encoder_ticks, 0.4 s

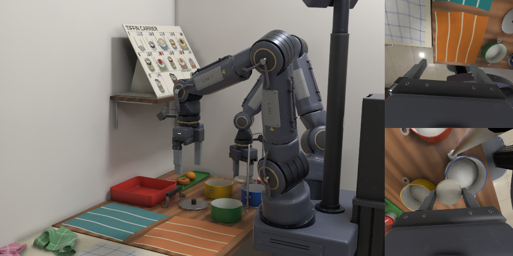R joints -29 25 -33 127 -13 32 127, 347 -211 93, 0 0 -100, -90 44 0, 65. L joints -23 0 -16 116 -21 68 16, 339 236 247, 0 0 -100, 0 -100 0, 110. Torso joints 517. Base. Camera -339 1480 625, 46 -87 -18, -88 -47 1
1713,2328,1677,3494,1896,2416,3488,65,1784,2046,1870,3367,1805,2826,2233,110,517,0,0,2048

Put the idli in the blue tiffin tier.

1636,2283,1607,3593,1870,2372,3607,64,1784,2046,1870,3367,1805,2826,2233,110,517,0,0,2048
